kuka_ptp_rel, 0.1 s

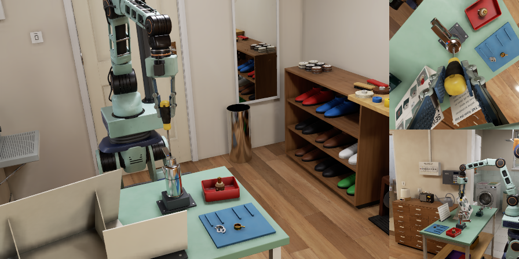R joints 5 17 15 86 -8 73 40, 533 47 365, 7 -4 -100, 48 88 0, 31. Torso joints 442. Base. Camera 1865 -289 838, -88 29 -37, 34 94 -8

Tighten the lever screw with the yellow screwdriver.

PTP_REL {A1 2.07, A2 -0.19, A3 1.51, A4 0.49, A5 0.67, A6 -0.59, A7 -12.40}
GRIP(22.6)
